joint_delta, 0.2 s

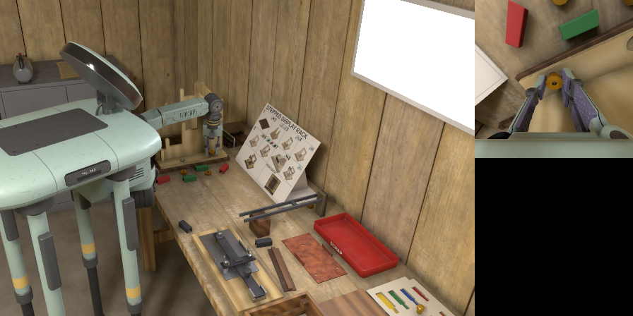R joints -62 99 87 77 89 92 120, 797 264 59, 8 11 -99, -70 71 3, 28. Torso joints 610. Base. Camera -454 -1123 1051, 63 61 -48, 71 -70 4

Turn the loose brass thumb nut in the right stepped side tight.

R500502501500501501757495 B500500500
